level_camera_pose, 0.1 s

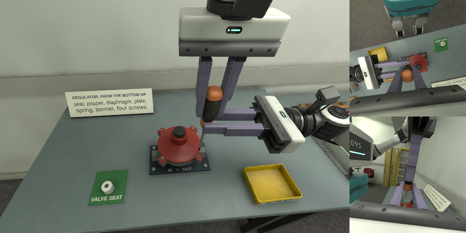R 71 248 225, -100 0 0, 0 0 100, 26. L 70 211 225, -1 100 0, -100 -1 0, 29. Base. Head 0 46. Camera 489, 0 72 70, 100 0 0
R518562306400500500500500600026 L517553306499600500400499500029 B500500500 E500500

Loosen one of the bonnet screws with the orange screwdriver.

R518562306400500500500500600066 L518553306500600500400500500000 E499500
